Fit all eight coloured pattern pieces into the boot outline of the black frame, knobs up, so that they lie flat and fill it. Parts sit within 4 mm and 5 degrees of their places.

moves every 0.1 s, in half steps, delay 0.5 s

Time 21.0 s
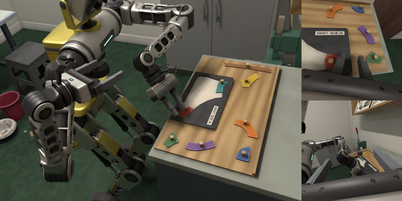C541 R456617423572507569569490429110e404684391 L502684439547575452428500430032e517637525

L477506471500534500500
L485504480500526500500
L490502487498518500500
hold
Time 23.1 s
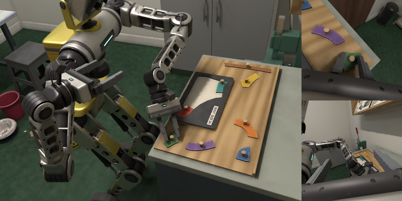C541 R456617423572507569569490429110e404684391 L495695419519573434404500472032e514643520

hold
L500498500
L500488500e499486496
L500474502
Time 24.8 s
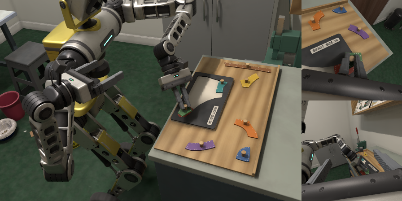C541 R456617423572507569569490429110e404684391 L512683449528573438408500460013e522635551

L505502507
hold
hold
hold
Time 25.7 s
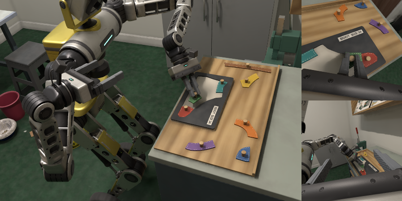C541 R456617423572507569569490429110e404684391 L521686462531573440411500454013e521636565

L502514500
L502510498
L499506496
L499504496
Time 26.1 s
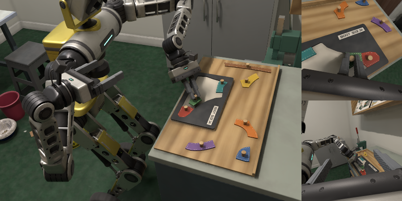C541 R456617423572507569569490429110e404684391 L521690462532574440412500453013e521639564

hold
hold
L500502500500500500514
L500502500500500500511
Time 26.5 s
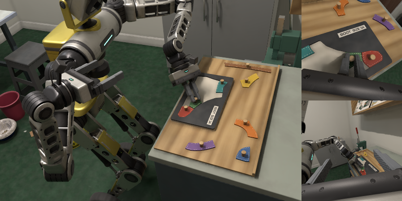C541 R456617423572507569569490429110e404684391 L521693462532574440412500453013e521640564

hold
hold
L500498500
L500490500
L502478502
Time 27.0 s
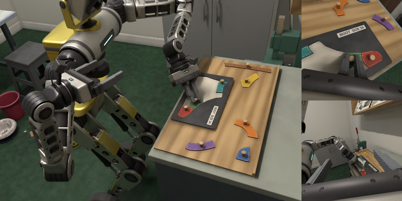C541 R456617423572507569569490429110e404684391 L521693462532574440412500453027e521641564

L509466505500496500500e501474504
L520460511500492500508e501468508
L542464524500486500500
L564472537500480500500
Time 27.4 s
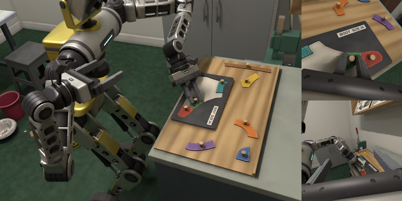C541 R456617423572507569569490429110e404684391 L521692462532574440412500453024e521640564

L580486546500478500500
L587496549500478500500
L591502551500478500500e489496536
L591504551500478500500e490496530
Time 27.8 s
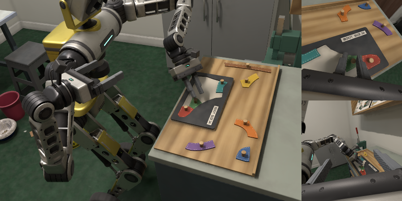C541 R456617423572507569569490429110e404684391 L525685464535573442414500448032e520635567

L591506551500476500500e492498526
L589508551500476500500
L583510550500478498500
L574510545500478498500
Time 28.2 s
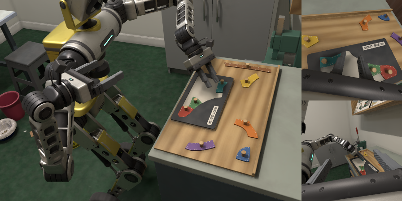C541 R456617423572507569569490429110e404684391 L544683475544574449424500435032e518634575

L556508532502482500500
L535504519500488500500
L516502510500494500500
hold
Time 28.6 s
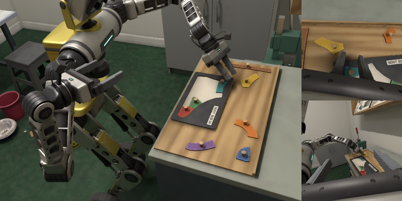C541 R456617423572507569569490429110e404684391 L563685485552573456436500423032e517635579

hold
hold
hold
L503506495
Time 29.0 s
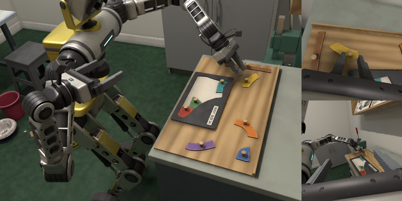C541 R456617423572507569569490429110e404684391 L571686490556573462444500417032e517636579

L507514493
L515524490
L518530487
L518532485
L513528490
L507518495
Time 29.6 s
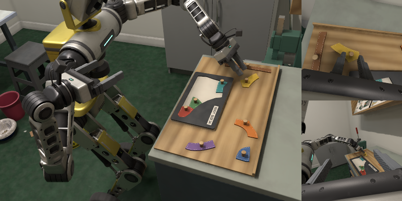C541 R456617423572507569569490429110e404684391 L572687490556573462444500417032e517636578

L502508498
hold
hold
L500500502500500500468
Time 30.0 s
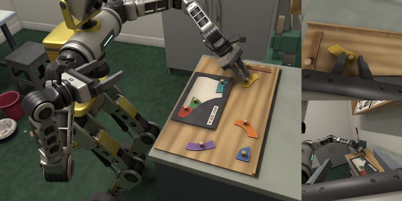C541 R456617423572507569569490429110e404684391 L575693487556574462444500417032e518640574

hold
L500500500
hold
hold
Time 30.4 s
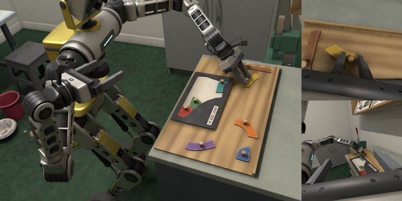C541 R456617423572507569569490429110e404684391 L576695487556574462444500417032e519640573

L500488500e502488498
L498474498e500480502
L490460498500502498500
L477452493500508500500
L451456485500514500500
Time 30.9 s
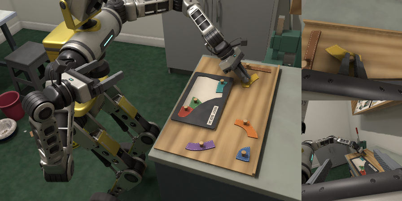C541 R456617423572507569569490429110e404684391 L576695487556573462444500417013e518640574

L424466479500520500500
L405482476500522500500
L395496474500522500500e496492511
L391508472500522500500
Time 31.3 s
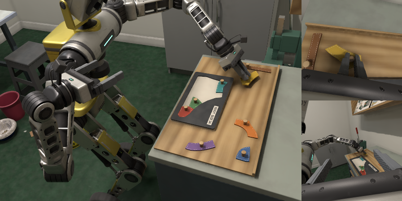C541 R456617423572507569569490429110e404684391 L574689486556573461443500418013e518636575

L392510472500524502500
L399512475500524502500
L408512478500522500500
L434510482500518500500e505504491
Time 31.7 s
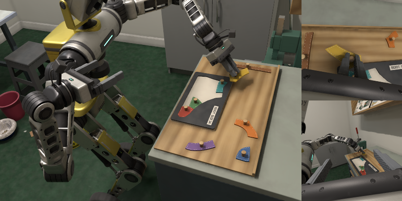C541 R456617423572507569569490429110e404684391 L557682482550573454432500427013e517634578

L462508490500512502500e503498493
L481504495
L491502497500504500500
L498500498
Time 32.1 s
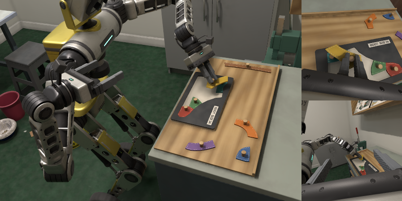C541 R456617423572507569569490429110e404684391 L535685477541573446420500440013e517636578

hold
hold
L500508502
L501518504500498498500
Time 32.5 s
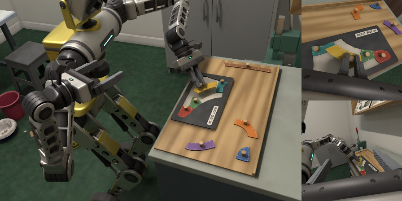C541 R456617423572507569569490429110e404684391 L527686475537574443416500446013e518635577

L500524502
L500522500
L500520500
L500514500
L502508500500502500500
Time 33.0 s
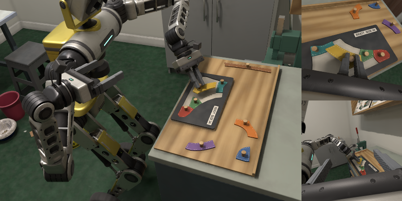C541 R456617423572507569569490429110e404684391 L527687475537573443416500446013e518637577

L502506498
hold
L500504498
hold
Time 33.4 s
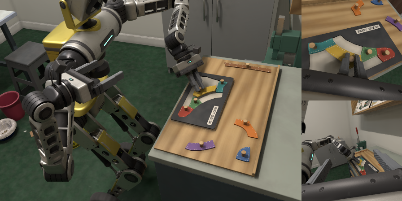C541 R456617423572507569569490429110e404684391 L527692475538573443416501446013e517640577

hold
L500504500500500500514
L500504500500500500511
L500498500
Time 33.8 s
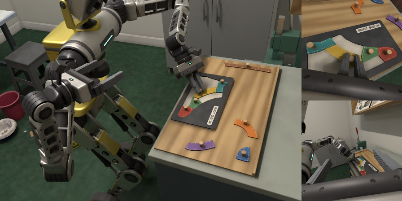C541 R456617423572507569569489429110e404684391 L527693475537573443416501446013e518640577

L500488500
L502478500
L505468493500496500500e504476487
L511460482500488500508
L525464464500480500500
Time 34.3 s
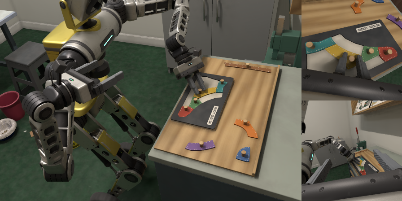C541 R456617423572507569569490429110e404684391 L527693475537573443416501446024e517640577

L538474448500474500500
L546486434500470500500
L549494426498468498500
L551502423498468498500e506500398
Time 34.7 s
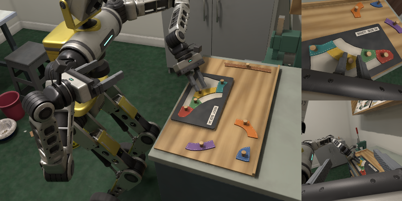C541 R456617423572507569569490429110e404684391 L528687473539573444418501443032e518636574

L551504423500470500500
L551504425500470498500
L549508426498468498500
L548510430498468498500
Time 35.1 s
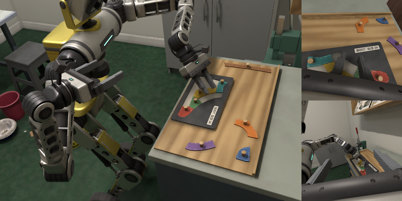C541 R456617423572507569569490429110e404684391 L537683460550573453432501427032e522636556

L543508437498470498500
L531506455500476498500
L520504473500482498500
L511502490
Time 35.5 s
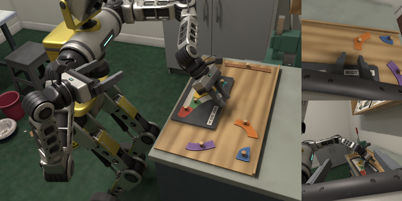C541 R456617423572507569569490429110e404684391 L548684443560572466450500413032e519637534

L504502497
hold
L500500500500500500500
L502502500
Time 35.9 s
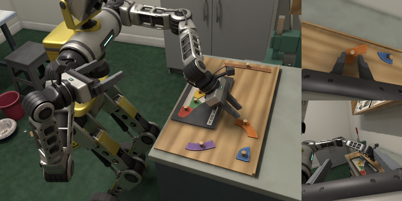C541 R456617423572507569569490429110e404684391 L555686433566572477467500406032e513639517

L506506499
L510514496
L515524494
L521532493
L521532493
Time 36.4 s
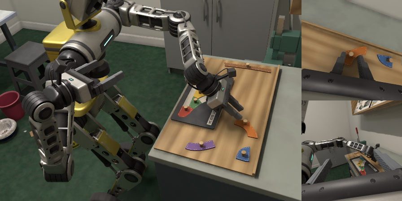C541 R456617423572507569569490429110e404684391 L555686433566572478468500405032e512639517

L515526494
L508518497
L504508499
L502504500
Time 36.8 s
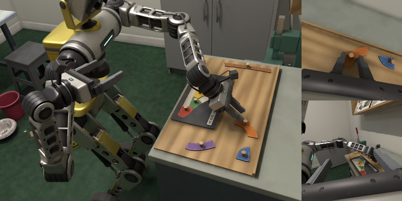C541 R456617423572507569569490429110e404684391 L558690432566572478468500405032e511642515

hold
hold
L500500500500500500468
hold
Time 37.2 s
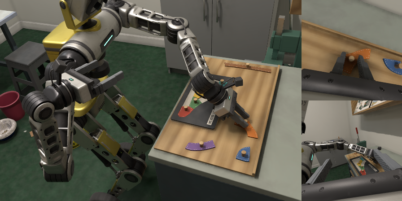C541 R456617423572507569569490429110e404684391 L561695431566572478468500405032e510644513

hold
hold
L500498500
L500486500
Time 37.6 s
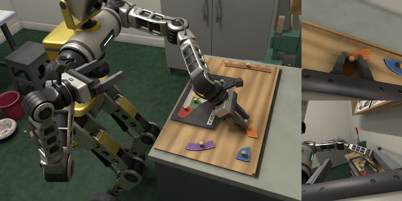C541 R456617423572507569569490429110e404684391 L561695431566572478468500405032e510645513

L500472502
L499458504500506500500
L495450509500514500500
L493456519500524500500
L490468528500532500500
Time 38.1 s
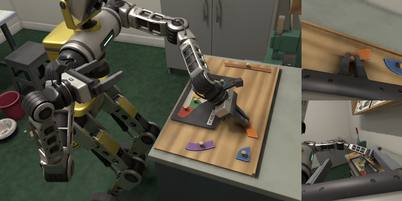C541 R456617423572507569569490429110e404684391 L561695431566572478468500405013e510644513

L487482536500536502500
L486494541500538502500
L484500543500538500500
L482502543500536500500
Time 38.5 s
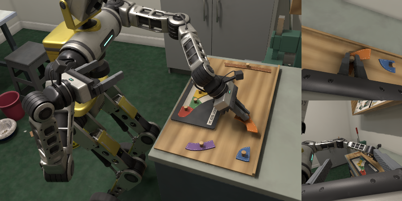C541 R456617423572507569569490429110e404684391 L560685432564572473461500408013e514639520

L483502545500536502500e510492579
L485502545500538502500
L485500545500538500500
L483500545500536500500
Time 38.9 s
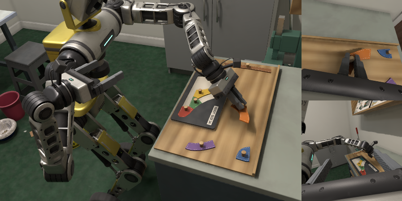C541 R456617423572507569569490429110e404684391 L557682440555572457438500422013e520638538

L481500545500536500500
L481500545500538502500
L483500545500538502500
L483500545500536500500
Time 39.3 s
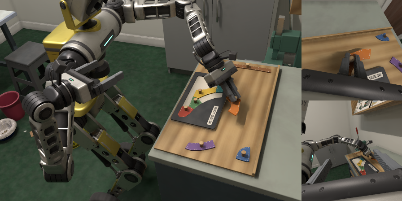C541 R456617423572507569569490429110e404684391 L554682450541572444419500442013e522637554

L483502547500536500500
L481502547500538500500
L481502547500538500500
L481504547500538500500
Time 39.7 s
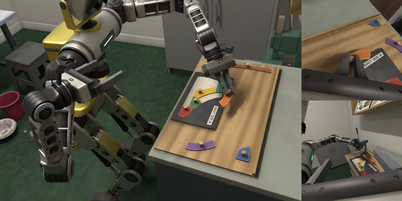C541 R456617423572507569569490429110e404684391 L550682460524572435406500466013e520638567

L481508549500538500500
L483512549500538500500
L483512545500538500500
L484512541500536500500
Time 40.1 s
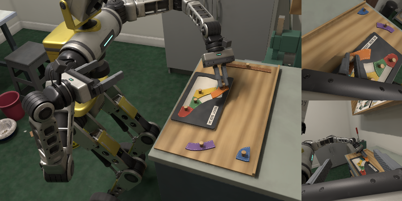C541 R456617423572507569569490429110e404684391 L546682470505572431400500492013e517641577

L486510530500530500500
L493506519500520500500
L497504509500510498500
L498502502502506500500
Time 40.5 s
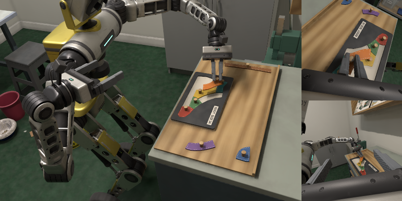C541 R456617423572507569569490429110e404684391 L542684480486572432402499519013e515645582

L498500500502502500500
L500500500
hold
hold
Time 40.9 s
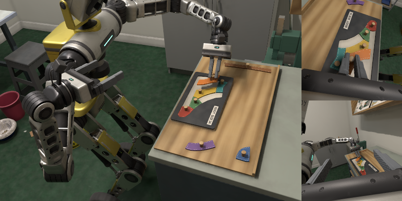C541 R456617423572507569569490429110e404684391 L540686486474571435407500538013e515646582

L500508498e500496500
L500516498
L500522498
L500524500
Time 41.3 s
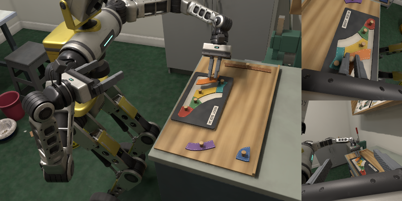C541 R456617423572507569569490429110e404684391 L540686486473572436408500539013e515646582

L500520500
L500514500500498500500
L502510498
L504506499500498500500
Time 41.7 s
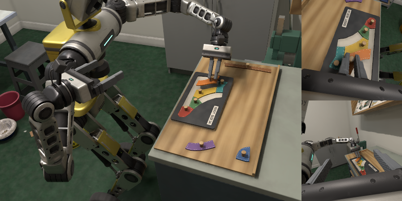C541 R456617423572507569569490429110e404684391 L540688486473572436408500539013e515647581

L502504500
L500504500
hold
hold
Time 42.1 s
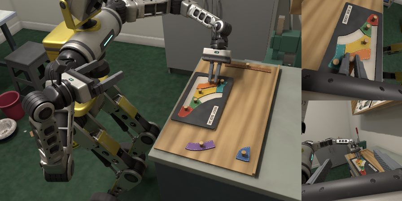C541 R456617423572507569569490429110e404684391 L540692486473572436408500538013e515648581

L500502500500500500514
L500502500500500500511
hold
hold
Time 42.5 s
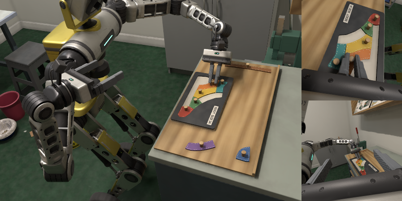C541 R456617423572507569569490429110e404684391 L540693486474572436407500538013e515649581

L500494500
L500484500
L505472503500498500500
L511462508502496500500
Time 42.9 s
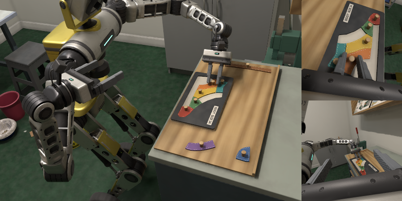C541 R456617423572507569569490429110e404684391 L540693486474572436407499537024e515649581

L527460518504492499508
L546468533504490499500
L560480547504486499500
L569494554504486497500
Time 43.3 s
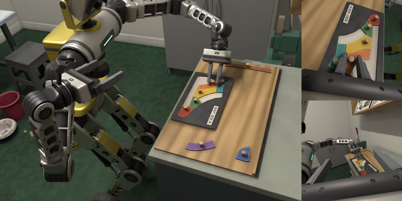C541 R456617423572507569569490429110e404684391 L540691486474572436407500537024e515647582

L573500555506486497500
L576504557506486499500
L576504557506486499500
L576508557506486497500
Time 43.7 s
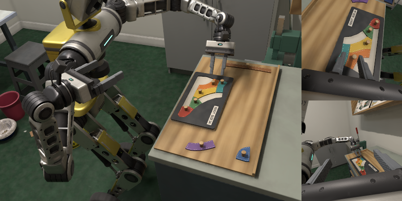C541 R456617423572507569569490429110e404684391 L548684491478574436405499531032e514644583

L571508556506486497500
L567510552506484499500
L555508542506486499500
L537506529504490499500
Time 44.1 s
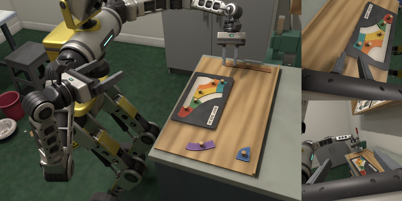C541 R456617423572507569569490429110e404684391 L563684503486576437402499521032e515643583

L521504515502494500500
L509502507
hold
hold
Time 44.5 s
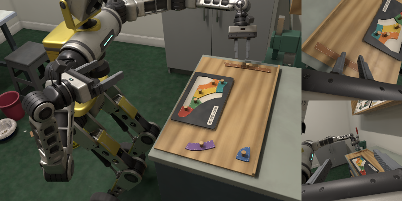C541 R456617423572507569569490429110e404684391 L578685515493579438401499510032e517642578

L499506496
L500514490
L499524480
L498530476
